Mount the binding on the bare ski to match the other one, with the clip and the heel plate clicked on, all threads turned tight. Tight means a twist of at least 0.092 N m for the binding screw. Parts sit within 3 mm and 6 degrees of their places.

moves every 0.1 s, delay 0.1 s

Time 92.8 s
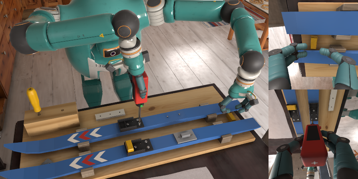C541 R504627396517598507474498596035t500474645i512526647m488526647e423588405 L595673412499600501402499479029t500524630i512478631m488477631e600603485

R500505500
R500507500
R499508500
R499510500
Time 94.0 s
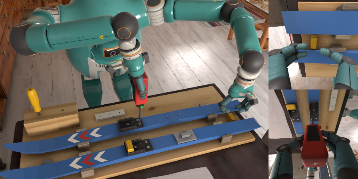C541 R504629396518598506474499596035t500474645i512526646m488526647e423589404 L595673412499600501402499479029t500524630i512478631m488477631e600603485

hold
R499510499
hold
R499510500
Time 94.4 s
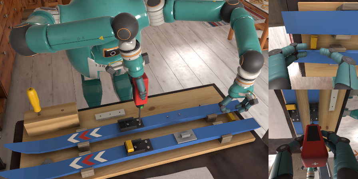C541 R504629396518598506474499596035t500474645i512526646m488526647e423589404 L595673412499600501402499479029t500524630i512478631m488477631e600603485

hold
R499510499
hold
R499510499
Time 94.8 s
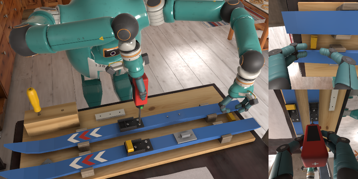C541 R504630396518598506474499596035t500474645i512526646m488526647e422589404 L595672412499600501402499479029t500524630i512478631m488477631e600603485

R500510499
R500510499
R499510499
hold
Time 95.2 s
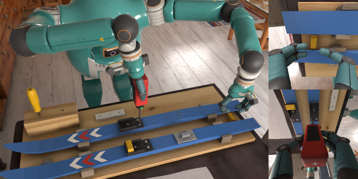C541 R505630396518598506474499596035t500474645i512526646m488526647e423590404 L595672412499600501402499479029t500524630i512478631m488477631e600603485

hold
R499509499500501501500
hold
hold
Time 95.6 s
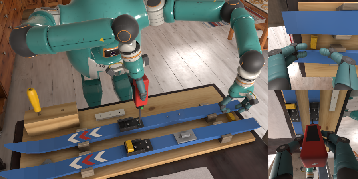C541 R505630396518598506472499596035t500474645i512526646m488526647e423590404 L595672412499600501402499479029t500524630i512478631m488477631e600603485

R499509499
R499506499
R499500499
R499494499
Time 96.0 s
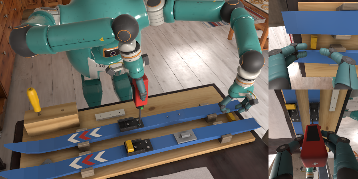C541 R504630396518598506472499596035t500474645i512526646m488526647e423590404 L595673412499600501402499479029t500524630i512478631m488477631e600603485

R499488499
R490484501
R475482505e473490500
R462480508e462489500
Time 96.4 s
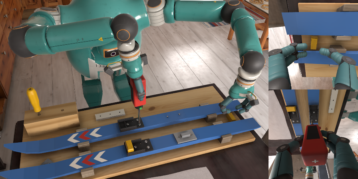C541 R502629396516598507472498596035t500474645i512526647m488526647e422590404 L596673412499600501402499479029t500524630i512478631m488477631e600603485

R454490509e454495501
R451496507e453500502
R450494507e451499506
R450493508501500500500e452500509
